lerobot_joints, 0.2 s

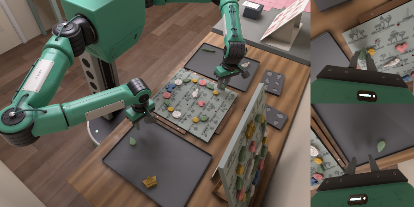R joints 86 64 -94 129 -97 85 -102, 441 -275 58, 0 0 -100, -23 -97 0, 38. L joints 95 31 -105 91 95 -78 26, 628 134 58, -1 0 -100, -55 -84 1, 25. Torso joints 608. Base. Camera 779 -651 810, -37 52 -77, 82 58 0
{"right_j1.pos": 86.0, "right_j2.pos": 63.9, "right_j3.pos": -94.4, "right_j4.pos": 128.6, "right_j5.pos": -96.6, "right_j6.pos": 84.5, "right_j7.pos": -101.6, "right_grip.pos": 35, "left_j1.pos": 95.2, "left_j2.pos": 30.5, "left_j3.pos": -104.9, "left_j4.pos": 90.9, "left_j5.pos": 94.7, "left_j6.pos": -77.6, "left_j7.pos": 26.0, "left_grip.pos": 23, "t1.pos": 608.4, "forward.pos": 0.0, "left.pos": 0.0, "turn_left.pos": 0.0}

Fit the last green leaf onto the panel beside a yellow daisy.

{"right_j1.pos": 84.3, "right_j2.pos": 70.4, "right_j3.pos": -94.7, "right_j4.pos": 126.8, "right_j5.pos": -98.2, "right_j6.pos": 83.0, "right_j7.pos": -97.7, "right_grip.pos": 35, "left_j1.pos": 94.2, "left_j2.pos": 25.6, "left_j3.pos": -104.8, "left_j4.pos": 87.6, "left_j5.pos": 94.2, "left_j6.pos": -76.8, "left_j7.pos": 13.8, "left_grip.pos": 0, "t1.pos": 610.0, "forward.pos": -0.1, "left.pos": -0.1, "turn_left.pos": 0.0}
